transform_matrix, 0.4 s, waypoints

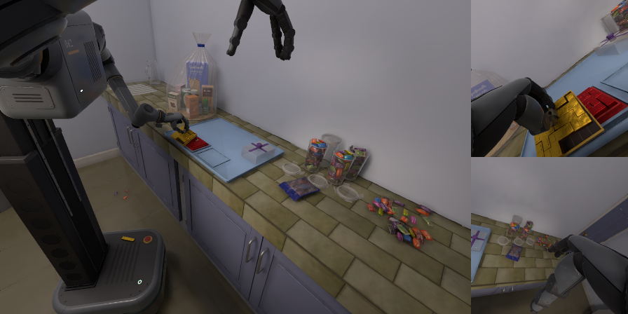R 567 -205 1291, 1 0 -100, 100 0 1, 96, tips 17 -11 123, 29 104 124, 6 105 125, -18 105 121. L 369 356 826, 39 22 -89, -77 -46 -45, 11, tips 16 -35 123, 25 -63 124, 6 -63 124, -14 -42 57. Base. Camera 423 -712 1345, 19 82 -54, 98 -17 8
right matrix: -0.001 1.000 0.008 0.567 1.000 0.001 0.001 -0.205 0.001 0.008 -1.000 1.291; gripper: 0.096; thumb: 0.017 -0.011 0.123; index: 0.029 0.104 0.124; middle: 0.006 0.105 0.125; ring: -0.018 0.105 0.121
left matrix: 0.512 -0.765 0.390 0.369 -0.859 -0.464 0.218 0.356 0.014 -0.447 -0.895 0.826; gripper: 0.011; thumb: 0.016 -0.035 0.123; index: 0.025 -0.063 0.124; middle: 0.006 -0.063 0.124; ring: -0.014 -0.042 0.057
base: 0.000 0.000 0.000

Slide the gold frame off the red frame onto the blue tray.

right matrix: 0.000 1.000 0.000 0.567 1.000 0.000 0.000 -0.205 0.000 0.000 -1.000 1.292; middle: 0.006 0.104 0.125
left matrix: 0.512 -0.765 0.390 0.369 -0.859 -0.464 0.218 0.356 0.014 -0.447 -0.895 0.829; gripper: 0.000; thumb: 0.020 -0.056 0.114; index: 0.024 -0.052 0.120; middle: 0.006 -0.051 0.119; ring: -0.013 -0.042 0.057
